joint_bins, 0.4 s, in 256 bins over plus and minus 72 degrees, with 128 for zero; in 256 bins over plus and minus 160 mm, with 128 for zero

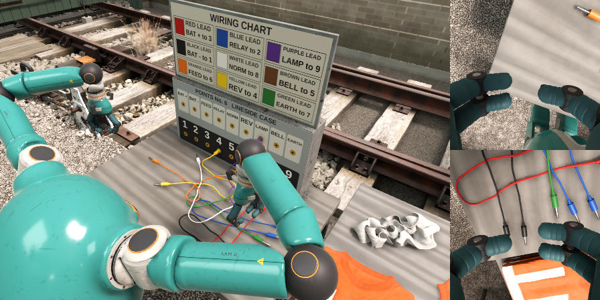R joints 115 99 -71 131 114 -93 69, 361 -284 1012, 0 0 -100, 99 -17 0, 25, tips 0 -21 130, 12 21 131, -12 21 130. L joints 95 110 -53 124 -65 97 -27, 360 359 1028, -1 0 -100, 35 -94 0, 25, tips 0 21 129, 12 -20 130, -12 -20 130. Torso joints 414. Base. Camera -132 -586 1705, 62 48 -62, 62 -79 1

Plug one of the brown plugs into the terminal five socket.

128 128 128 128 128 128 128 51 128 128 128 128 128 128 128 128 128 128 128 128 128 128 128 128 51 128 128 128 128 128 128 128 128 128 128 120 159 128
